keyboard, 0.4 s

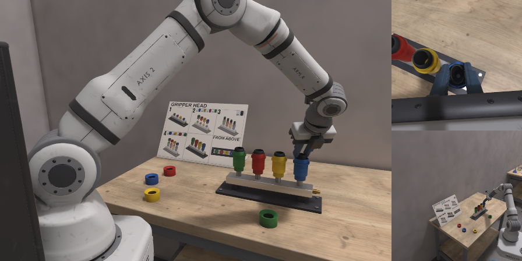R 326 263 784, -2 81 58, 100 -1 5, 23. Camera 432, 0 23 97, 100 2 0

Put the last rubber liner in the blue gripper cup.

> a1 s1 z17
